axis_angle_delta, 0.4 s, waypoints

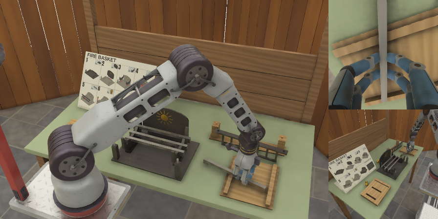R 619 -461 35, 1 1 -100, 96 -28 1, 7, tips 19 -11 146, 18 12 146, -18 12 146, -18 -11 146. Base. Camera -338 -549 1057, 74 32 -59, 38 -93 -4

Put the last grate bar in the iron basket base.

position: 0.0 0.0 3.4; rotation: 0.43 -0.89 0.12 0.1; gripper: 0.0; thumb: 0.0 2.9 -1.9; index: 0.0 -4.3 -3.1; middle: 0.0 -4.3 -3.1; ring: 0.0 4.3 -3.1
